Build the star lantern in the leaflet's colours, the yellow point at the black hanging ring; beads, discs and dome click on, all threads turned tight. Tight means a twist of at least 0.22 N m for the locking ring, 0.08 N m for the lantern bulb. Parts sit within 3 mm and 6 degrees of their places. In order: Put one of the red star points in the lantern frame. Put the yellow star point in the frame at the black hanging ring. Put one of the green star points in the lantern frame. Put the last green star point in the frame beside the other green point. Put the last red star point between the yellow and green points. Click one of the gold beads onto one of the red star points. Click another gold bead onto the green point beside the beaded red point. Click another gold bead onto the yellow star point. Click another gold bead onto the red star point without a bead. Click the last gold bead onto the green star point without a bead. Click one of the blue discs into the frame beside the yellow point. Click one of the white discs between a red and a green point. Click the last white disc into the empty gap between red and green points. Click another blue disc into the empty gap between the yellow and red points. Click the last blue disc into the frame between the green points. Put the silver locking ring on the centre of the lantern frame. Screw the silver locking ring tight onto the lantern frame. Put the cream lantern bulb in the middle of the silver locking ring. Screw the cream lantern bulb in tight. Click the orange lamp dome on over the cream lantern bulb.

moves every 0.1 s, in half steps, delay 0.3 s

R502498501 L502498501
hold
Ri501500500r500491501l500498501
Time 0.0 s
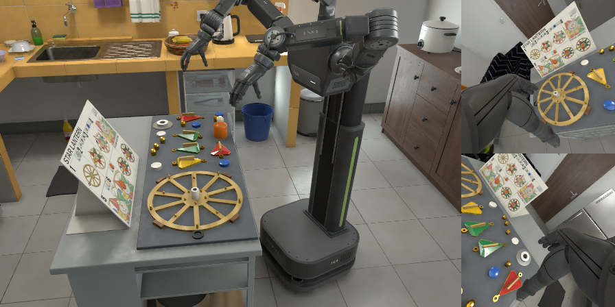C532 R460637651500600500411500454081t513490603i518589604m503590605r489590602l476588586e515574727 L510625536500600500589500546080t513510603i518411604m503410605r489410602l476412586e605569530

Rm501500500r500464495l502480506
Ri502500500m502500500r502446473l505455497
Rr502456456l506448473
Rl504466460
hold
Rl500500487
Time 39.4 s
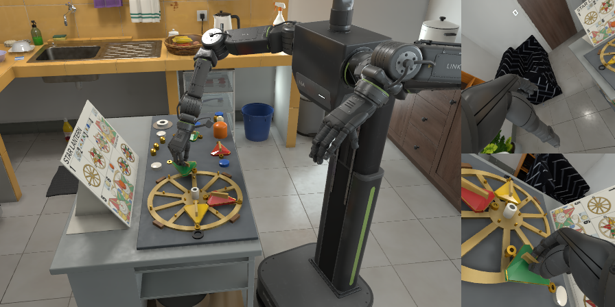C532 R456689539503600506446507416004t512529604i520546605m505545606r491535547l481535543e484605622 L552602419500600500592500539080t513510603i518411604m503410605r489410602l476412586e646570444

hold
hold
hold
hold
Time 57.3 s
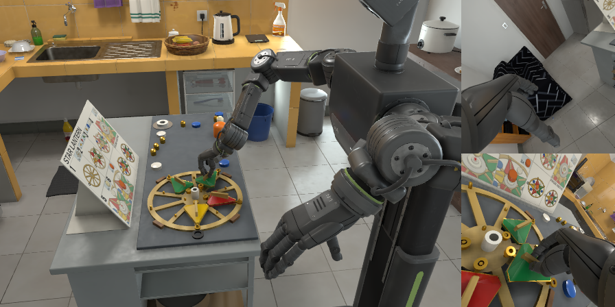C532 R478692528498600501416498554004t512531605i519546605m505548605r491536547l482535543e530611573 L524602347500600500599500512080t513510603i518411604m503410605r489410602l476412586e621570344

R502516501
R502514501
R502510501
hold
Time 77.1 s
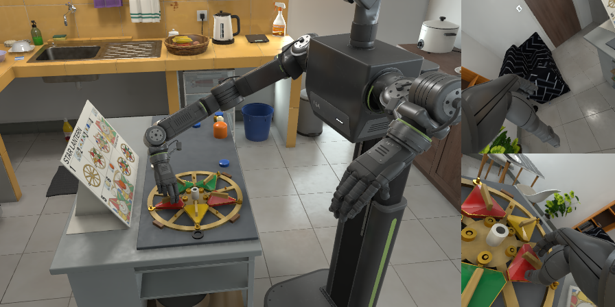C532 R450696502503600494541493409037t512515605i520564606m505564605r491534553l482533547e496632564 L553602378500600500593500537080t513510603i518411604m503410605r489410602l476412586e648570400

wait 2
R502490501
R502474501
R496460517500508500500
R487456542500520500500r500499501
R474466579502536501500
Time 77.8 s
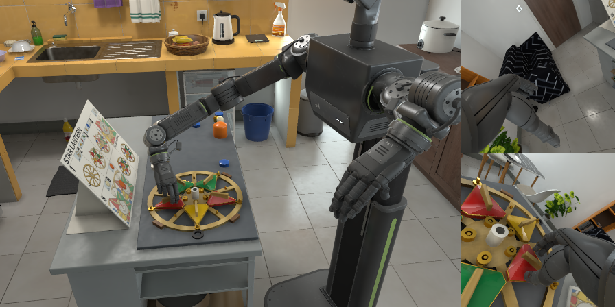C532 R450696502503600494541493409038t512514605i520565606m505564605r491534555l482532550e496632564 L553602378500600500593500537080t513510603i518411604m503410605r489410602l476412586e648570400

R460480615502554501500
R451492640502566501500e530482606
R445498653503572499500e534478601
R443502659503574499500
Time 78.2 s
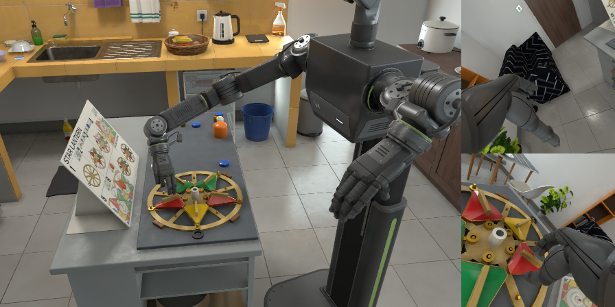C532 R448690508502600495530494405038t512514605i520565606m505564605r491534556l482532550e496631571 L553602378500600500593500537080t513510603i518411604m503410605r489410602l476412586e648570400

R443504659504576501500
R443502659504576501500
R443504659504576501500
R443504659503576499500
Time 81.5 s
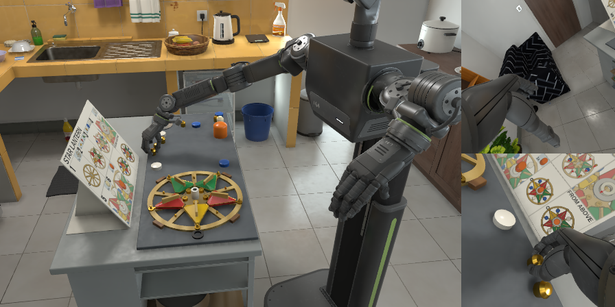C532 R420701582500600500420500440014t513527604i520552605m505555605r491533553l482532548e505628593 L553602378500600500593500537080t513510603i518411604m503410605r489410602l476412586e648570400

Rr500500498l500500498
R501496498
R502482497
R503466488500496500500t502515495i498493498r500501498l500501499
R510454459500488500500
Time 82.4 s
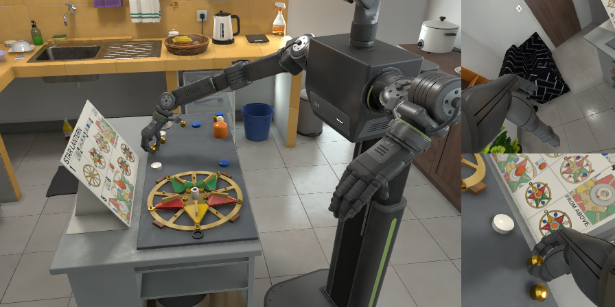C532 R420698581500600500421500439015t513526604i520552605m505554605r492534549l482534544e506626596 L553602378500600500593500537080t513510603i518411604m503410605r489410602l476412586e648570400

R530478335498452499500t502522492i498489496m500489496e474502463
R529484332498452499500r500501499e468510447
R529488332498452499500e465514434
R529492332500452500500t502518493i499491497m499491496e463516422
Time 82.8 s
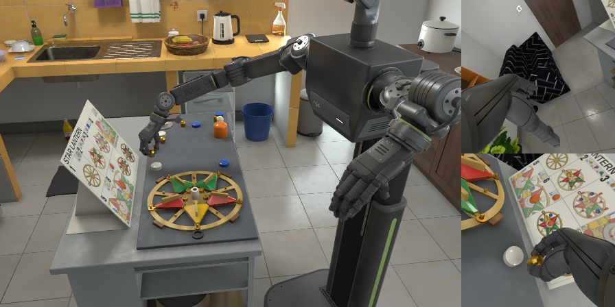C532 R424692562500600501433500426015t513526604i520552605m505554605r492535548l482535543e505624597 L553602378500600500593500537080t513510603i518411604m503410605r489410602l476412586e648570400

R529496332500452500500t501515495i499493498m499492497e464518409
R529500332500452500500e463518396
R530502335498452499500e465516386
R529506344497454501500e470512379
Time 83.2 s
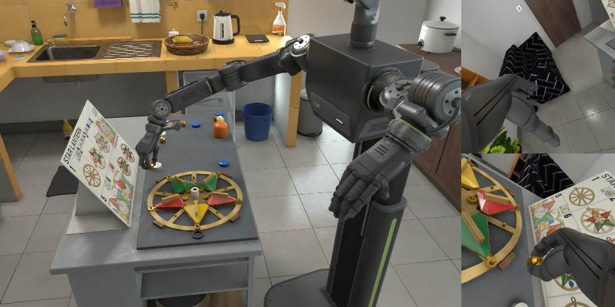C532 R428690536500600500454500411014t513526604i520552605m505554605r492536547l482535543e500625588 L553602378500600500593500537080t513510603i518411604m503410605r489410602l476412586e648570400

R526510359499460502500
R521516389499468502500t501518494i498491497m500491496
R517518420500478500500t502520492i498490496m500489495
R511514454500486500500t502521492i498489496
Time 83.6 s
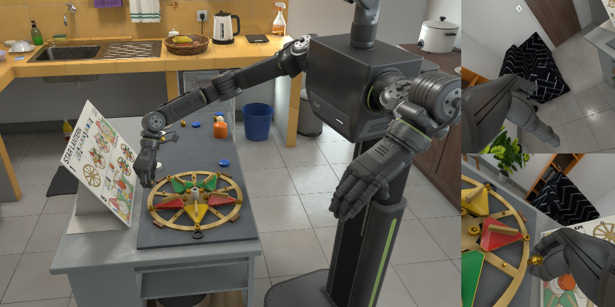C532 R432690510500600500478500402014t513526604i520552605m505554605r492536547l482535543e495628572 L553602378500600500593500537080t513510603i518411604m503410605r489410602l476412586e648570400

R507508478
Rt501514495i499493498m500493497
hold
hold
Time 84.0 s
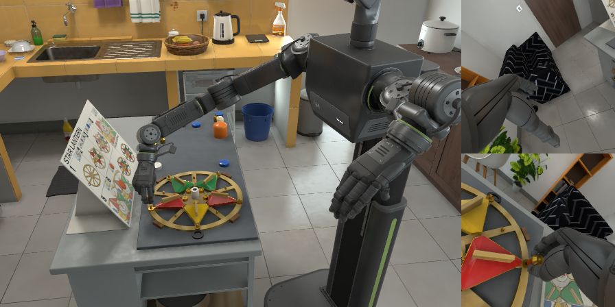C532 R435693495500600500493500400014t513526604i520551605m505554605r492536547l482535543e493629557 L553602377500600500593500537080t513510603i518411604m503410605r489410602l476412586e648570400

hold
R499500504
R499502504
R499504504
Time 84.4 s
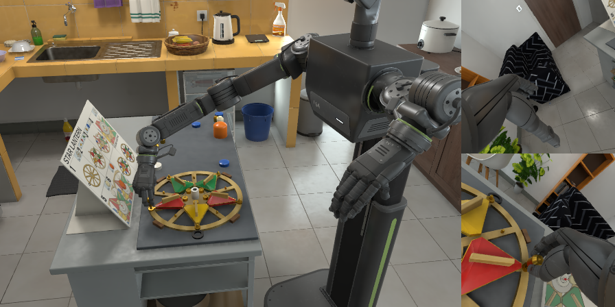C532 R435694494500600500494500400014t513526604i520552605m505554605r492536547l482535543e493629556 L553602378500600500593500537080t513510603i518411604m503410605r489410602l476412586e648570400

R501504503
R501506503
R501508503
R501508503
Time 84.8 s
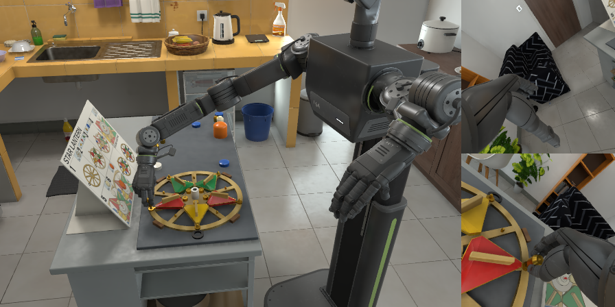C532 R434694494500600500494500400014t513526604i520552605m505554605r492536547l482535543e493629555 L553602378500600500593500537080t513510603i518411604m503410605r489410602l476412586e648570400

R501508503
hold
hold
hold
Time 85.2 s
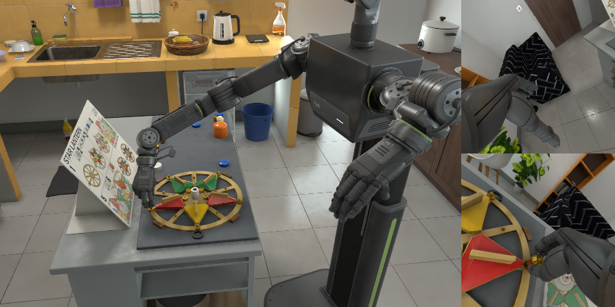C532 R434696494500600500494500400014t513526604i520552605m505554605r492536547l482535543e493630554 L553602378500600500593500537080t513510603i518411604m503410605r489410602l476412586e648570400

R503500502
hold
hold
hold
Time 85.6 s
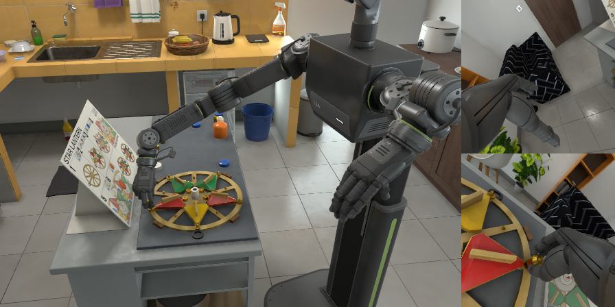C532 R434696494500600500494500400014t513526604i520552605m505554605r492536547l482535543e494630554 L553602378500600500593500537080t513510603i518411604m503410605r489410602l476412586e648570400

R501504503t500517494i498491497m500491496
R501508503t501523491i497488496m500487495
R501514503t502524490i497487495m500487494
R502514501t502525490m500486494
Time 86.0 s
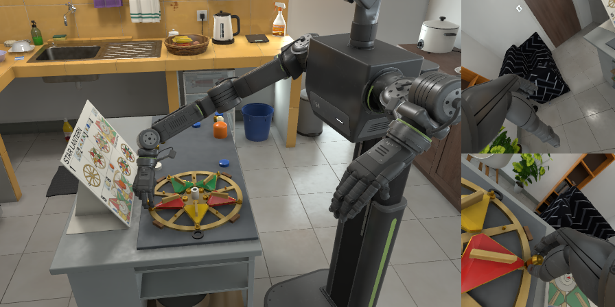C532 R434696494500600500494500400014t513526604i520552605m505554605r492536547l482535543e494630554 L553602378500600500593500537080t513510603i518411604m503410605r489410602l476412586e648570400

R501516503i498487495
R501516503
R501520503t503529487i498486495m500486494
R501524503t503532484i497485493m500484492
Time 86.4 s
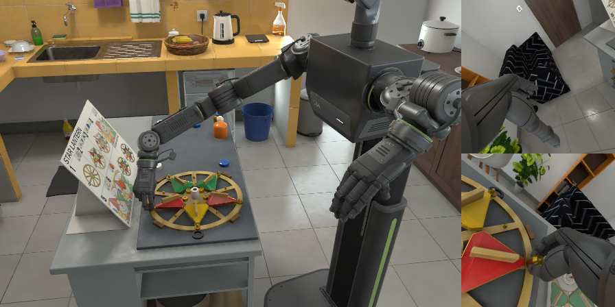C532 R434698494500600500494500400013t513526604i519551605m505554604r492536547l482535543e494630552 L553602378500600500593500537080t513510603i518411604m503410605r489410602l476412586e648570400

Rt503535481i497483492m499482491
Rt502534482i497485493
Rt503534481m500484493
hold
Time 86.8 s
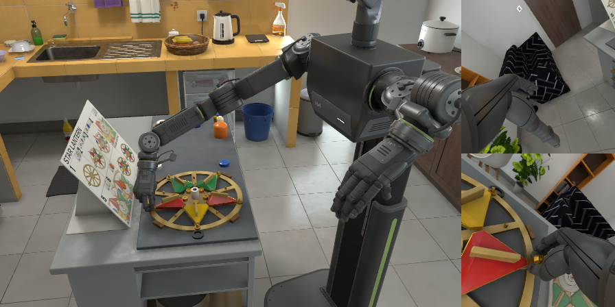C532 R435699494500600500494500400011t514527604i519549604m506553604r492536547l482535543e494630550 L554602378500600500593500537080t513510603i518411604m503410605r489410602l476412586e648570400

hold
Rt503531483m501482491
Rt501525489i499490496m500486494
R498500503t500509497i500496499m500495498
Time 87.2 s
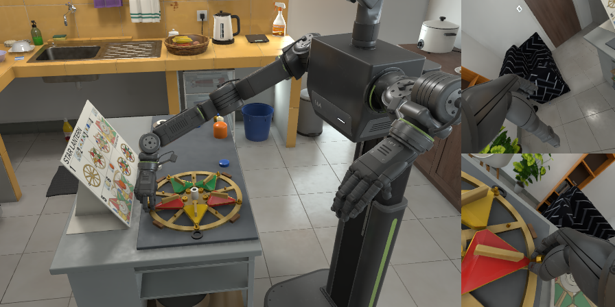C532 R435700494500600500495500400008t515530603i518547603m504554604r492536547l482535543e494631549 L554602378500600500593500537080t513510603i518411604m503410605r489410602l476412586e648570400

R498492503t500499500i500501500m499500500
R498488503m500501500
R498488503t500499500i499502500m500502500
R501486503t499499500i499502500m500502500
R501482503t499494500i500506500m500506500r500499501l500500501
R501472503t498487500i500514500m501510500r500498503
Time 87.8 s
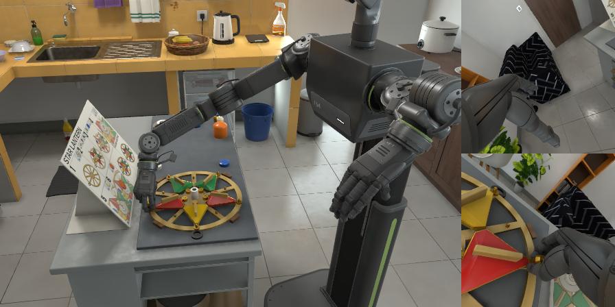C532 R435700494500600500494500400012t515527604i519549604m504555605r492536547l482535543e494631551 L553602378500600500593500537080t513510603i518411604m503410605r489410602l476412586e648570400

R501456506t497486500i501516501m501508501r500499505l500498504
R501434513500504500500t498492500i501510501m501504500r500499504l500499503
R500416529500508500500t499498500i501502500m501500500l501499505
R494422570500520500500i501498500r500500502e499470603
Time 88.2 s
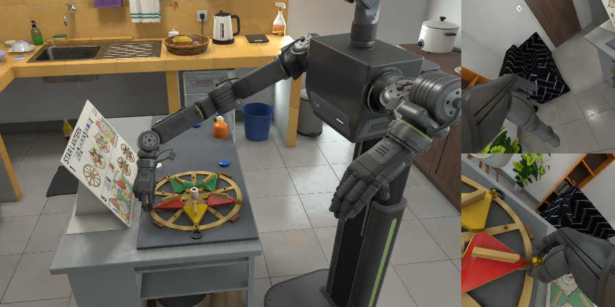C532 R434697494500600500494500400025t514521604i518556604m504561605r492535548l481535543e494630553 L553602378500600500593500537080t513510603i518411604m503410605r489410602l476412586e648570400

R490440613498534499500r500500502l501499503e511472625
R484464648498544499500l500500501
R482478665498548499500r500500502l500500501
R480486669498550499500l500500501
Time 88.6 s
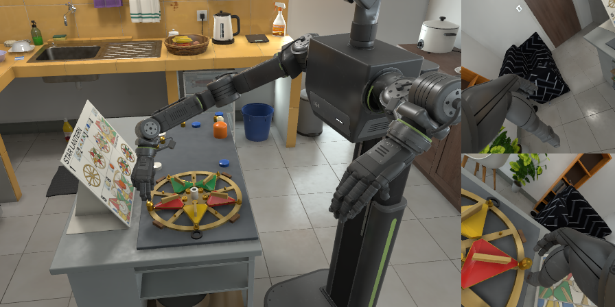C532 R434686498500600501490501400039t513513604i520565605m505565605r492534552l482533548e493627563 L553602378500600500593500537080t513510603i518411604m503410605r489410602l476412586e648570400

R480490671500550500500
R481494670500550500500r500500501
R481496670500550500500
R480498669500552500500e541470575
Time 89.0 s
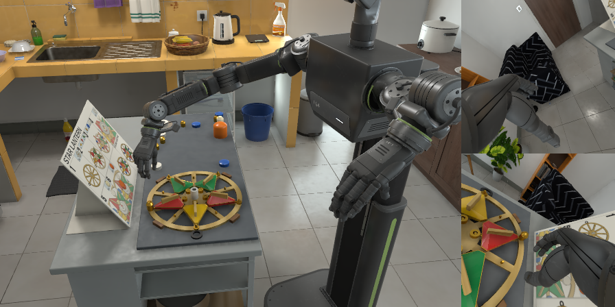C532 R431682521500600500467500406038t513513604i520564605m505564605r492534555l482533550e497624583 L553602378500600500593500537080t513510603i518411604m503410605r489410602l476412586e648570400

R478500670500552500500e538470566
R478502670500552500500e531472554
R480504671500550500500
R481508670500550500500
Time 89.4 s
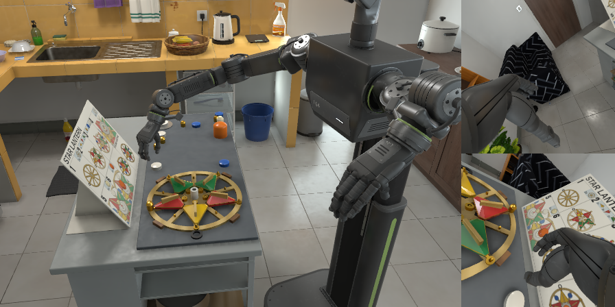C532 R428681543500600500446500416038t513513604i520564605m505564605r492534555l482533550e504620597 L553602378500600500593500537080t513510603i518411604m503410605r489410602l476412586e648570400

R482514665502550501500
R484530643502544501500
R487548614502534501500
R493558572502522501500
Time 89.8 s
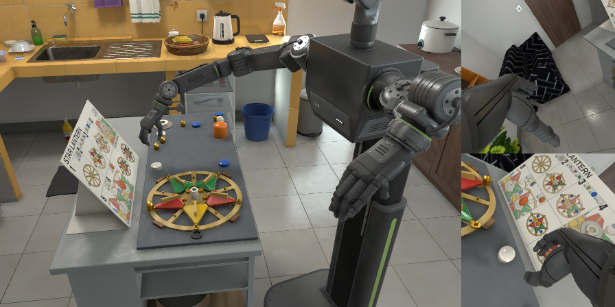C532 R424682573500600499423500436038t513513604i520564605m505564605r492534555l482533550e509616605 L553602378500600500593500537080t513510603i518411604m503410605r489410602l476412586e648570400

R496558538
R500542514
hold
hold
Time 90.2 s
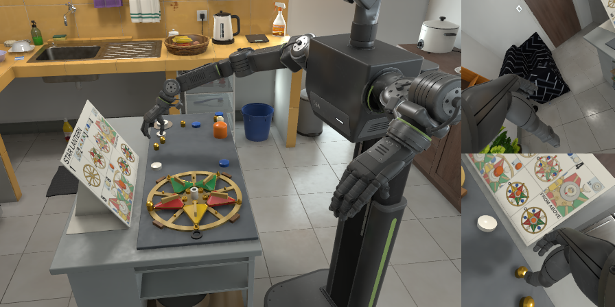C532 R421688592500600499412500453038t513513604i520564605m505564605r492534555l482533550e510619605 L553602378500600500593500537080t513510603i518411604m503410605r489410602l476412586e648570400

hold
hold
hold
hold
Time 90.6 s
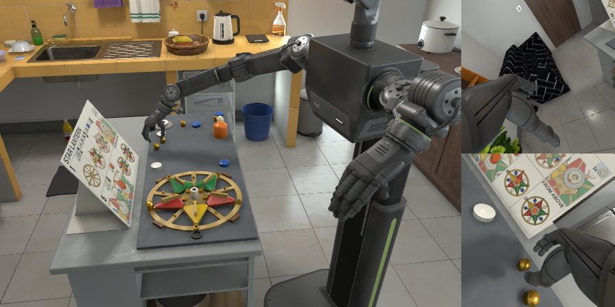C532 R421693594500600500411500455038t513513604i520564605m505564605r492534555l482533550e510622603 L553602378500600500593500537080t513510603i518411604m503410605r489410602l476412586e648570400

hold
R501498498
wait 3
R504512498t500502500i500498500m500498500
R505528496t500505500i500495500m500496500
R505542496m500496500
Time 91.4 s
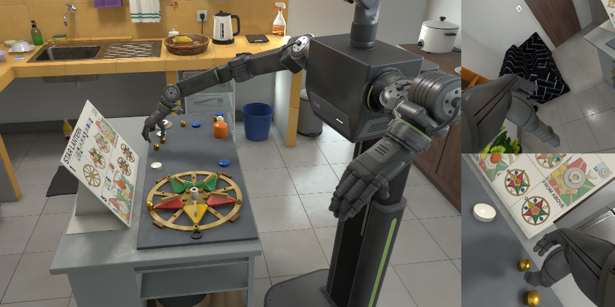C532 R421693594500600500411500455038t513513604i520564605m505564605r492534555l482533550e510622603 L553602378500600500593500537080t513510603i518411604m503410605r489410602l476412586e648570400

R503546495t500504500i500496500m500496500
R504534498t500503500i500496500m500496500
R503520499t500503500i500496500m500496500
Rt500503500i500496500m500496500
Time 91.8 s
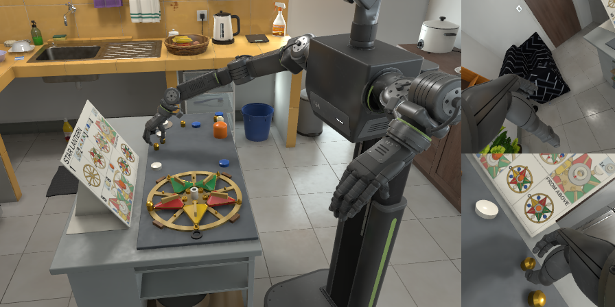C532 R421697593500600500411500455030t513518604i520560605m505561605r492534555l482533550e509624601 L553602378500600500593500537080t513510603i518411604m503410605r489410602l476412586e648570400

R502502501500500500500t500503500i500496500m500496500
Rt500503500i500496500m500496500
Rt500503500i500496500m500496500
Rt500499500i500495500m500495500
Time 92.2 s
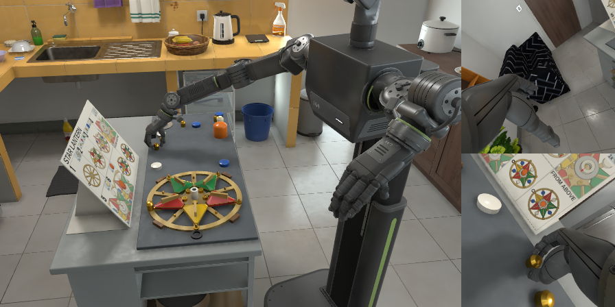C532 R421701593500600500411500455022t513521604i520555605m505556605r492534555l482533550e508626598 L553602378500600500593500537080t513510603i518411604m503410605r489410602l476412586e648570400

Rt500503499i499498499m500499499
R503498499t501513497i499495498m500495498r500500498l500500498
Rt502523493i498493497m499493496
Rt502524492i499491497m499491496r500500497l501500498
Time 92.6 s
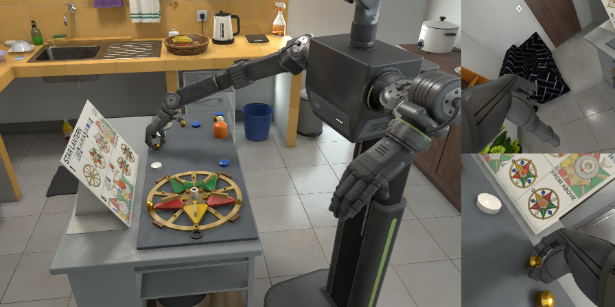C532 R421701593500600500411500455019t513521604i520551606m505552605r492534555l482533550e508627598 L553602378500600500593500537080t513510603i518411604m503410605r489410602l476412586e648570400

Ri498489496m499489495l501500498
Ri498488496r500500498
Rr500500498l500500498
R502496501r500500498l500500498
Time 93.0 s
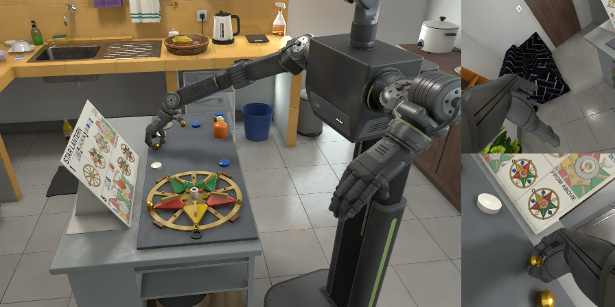C532 R422701593500600500411500455015t513525604i520552605m505552605r492534553l482533548e508627598 L553602378500600500593500537080t513510603i518411604m503410605r489410602l476412586e648570400

R501482498
R504466491r500500498l500500498
R513452466
R528446437e520446554
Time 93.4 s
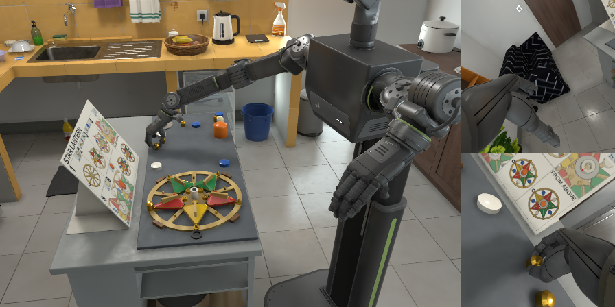C532 R421701593500600500411500455015t513524604i519551605m505552605r492534551l482533546e508627598 L553602378500600500593500537080t513510603i518411604m503410605r489410602l476412586e648570400

R542450401t501522492r499501498l500501499e523444552
R552458374e517450540
R560472355
R563480347
